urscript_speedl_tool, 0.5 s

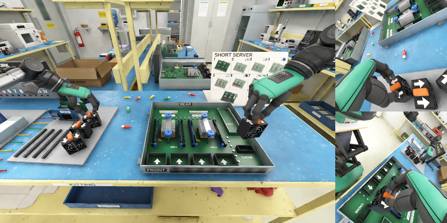R 269 243 284, 0 100 -1, -99 0 -16, 8, tips 15 38 125, 24 61 126, 6 61 125, -10 43 56, -22 42 51. L -349 341 435, -1 100 0, -92 -1 -40, 25, tips 15 -27 124, 24 -67 125, 7 -67 125, -10 -40 66, -21 -39 59. Base. Camera 432, 0 61 79, 100 0 0

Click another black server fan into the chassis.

speedl(in_tool([0.000, 0.000, 0.000, 0.00, 0.00, 0.00]), a=5) # right
rq_move(255) # right
set_thumb([0.000, 0.000, 0.000]) # right
set_index([0.000, 0.000, 0.000]) # right
set_middle([0.000, 0.000, 0.000]) # right
set_ring([0.000, 0.000, 0.000]) # right
set_little([0.000, 0.000, 0.000]) # right
speedl(in_tool([0.001, 0.001, 0.014, 0.00, 0.00, 0.00]), a=5) # left
rq_move(187) # left
set_thumb([0.000, 0.000, 0.000]) # left
set_index([0.000, 0.000, 0.000]) # left
set_middle([0.000, 0.000, 0.000]) # left
set_ring([0.000, 0.000, 0.000]) # left
set_little([0.000, 0.000, 0.000]) # left
set_base([0.000, 0.000, 0.000])
